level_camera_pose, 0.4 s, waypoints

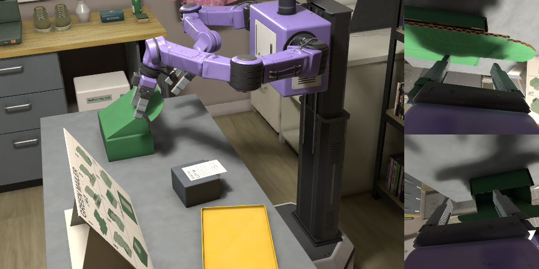R -145 783 1865, -67 72 -18, 27 1 -96, 94. L -250 756 1625, -39 92 -8, 21 0 -98, 94. Base. Camera 923, -2 47 88, 100 5 0
R464696716433572482527501404094 L438689656461592492521500402094 B500500500

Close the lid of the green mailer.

R468688717461592490527500404094 L443704658454588491521501402094
